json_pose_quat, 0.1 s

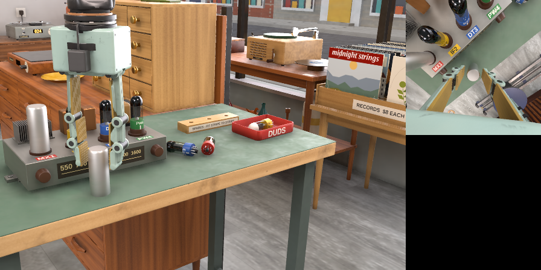R 861 -43 84, 0 0 -100, -76 -65 0, 57. Camera 88 278 393, 76 -56 -31, -59 -81 2
{"arm": {"position": [0.861, -0.043, 0.084], "rotation": [0.000, 0.909, -0.418, 0.002], "gripper": 0.057}}

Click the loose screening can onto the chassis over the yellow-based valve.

{"arm": {"rotation": [0.000, 0.909, -0.418, 0.003], "gripper": 0.020}}
